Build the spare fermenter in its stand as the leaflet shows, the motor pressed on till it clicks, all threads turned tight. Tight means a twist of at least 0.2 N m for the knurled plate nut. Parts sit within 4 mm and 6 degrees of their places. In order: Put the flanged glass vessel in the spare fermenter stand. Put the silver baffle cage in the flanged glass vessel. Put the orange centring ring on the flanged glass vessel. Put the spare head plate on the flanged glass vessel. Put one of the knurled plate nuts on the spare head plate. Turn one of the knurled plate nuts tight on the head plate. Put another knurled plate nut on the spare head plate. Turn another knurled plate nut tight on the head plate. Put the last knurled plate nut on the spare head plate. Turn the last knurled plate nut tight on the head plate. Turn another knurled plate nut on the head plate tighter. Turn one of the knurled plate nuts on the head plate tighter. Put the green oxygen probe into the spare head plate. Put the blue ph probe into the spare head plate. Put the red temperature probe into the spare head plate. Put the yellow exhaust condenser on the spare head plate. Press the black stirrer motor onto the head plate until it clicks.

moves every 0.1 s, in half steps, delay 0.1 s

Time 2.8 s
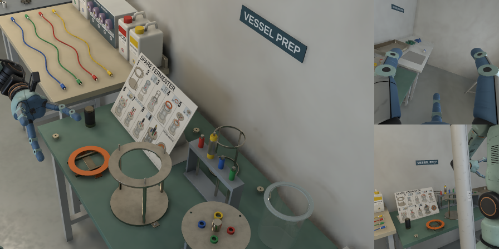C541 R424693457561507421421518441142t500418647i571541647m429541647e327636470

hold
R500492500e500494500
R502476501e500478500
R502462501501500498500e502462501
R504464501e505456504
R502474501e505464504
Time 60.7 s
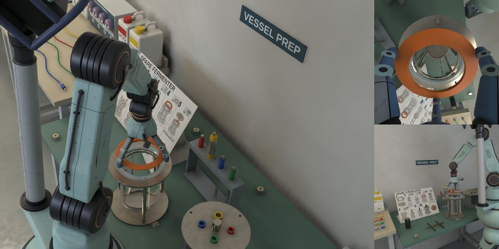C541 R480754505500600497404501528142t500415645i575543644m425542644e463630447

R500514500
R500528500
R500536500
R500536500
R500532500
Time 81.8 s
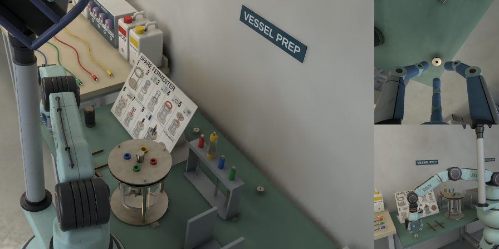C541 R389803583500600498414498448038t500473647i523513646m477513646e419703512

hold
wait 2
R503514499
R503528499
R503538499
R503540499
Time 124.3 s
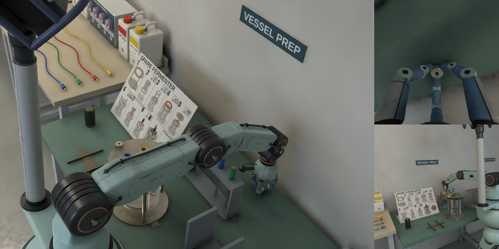C541 R590814527500600498540502592019t500483646i516509646m485509646e526718480

hold
R500478500
R500452500
R498424499
R496406499501496498500
R493394495507480487500
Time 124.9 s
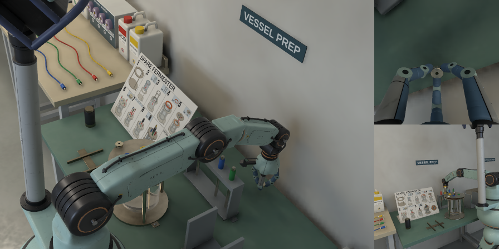C541 R590804527500600498540502592019t500483646i516509646m485509646e526709480

R489398490512466479500
R483402483514460471500
R476414479513458469500
R468424476509456467500
R463430472506452464500
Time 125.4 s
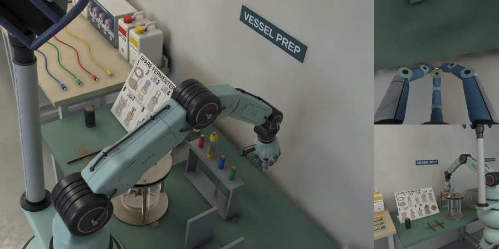C541 R587777524520597512509486599019t500484646i516509646m485509646e515671472

R451436464501448462500
R437442457494446462500
R424452457484440467500
R415462458476436472500
R409466462472434477500
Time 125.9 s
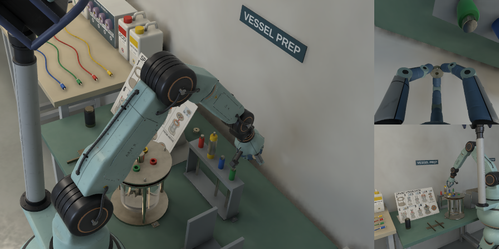C541 R573760514541587528454493589019t500484646i516509646m485509646e496646459

R404466466469432481500
R402466477468430482500
R402466485467430484500
R399464492469430487500
R403466500469434491500i484492491m514490492
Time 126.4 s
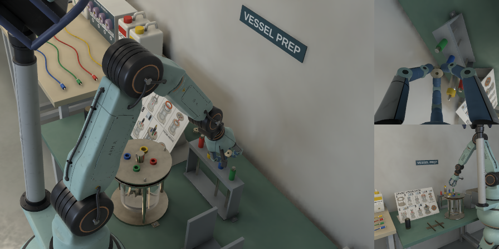C541 R547750506539587531412525539019t500484646i516509646m485509646e477633447

R408468510468438500500
R414470517465440509500
R417470524465444515500
R417474530466446518500
R413480537468448519500
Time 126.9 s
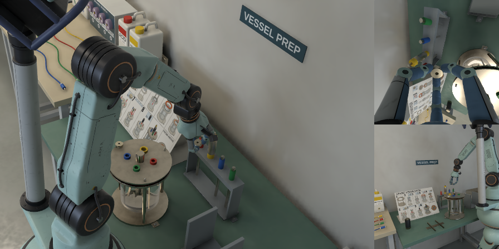C541 R522741507521595522407527475019t500483646i515509646m484509646e465629439

R414492540470450519500
R424522541473454518500
R440552538476462515500
R464558525483476511500
R488548511494490506500
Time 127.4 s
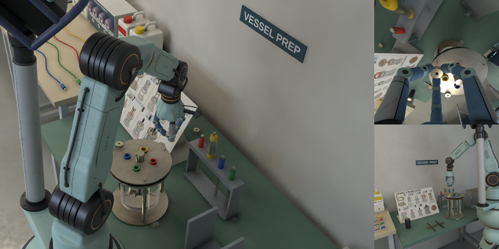C541 R500744516502600500426502433019t500483646i515509646m484509646e468632451

R498528499499496502500
hold
R500500500
Ri485491492m515492492
hold
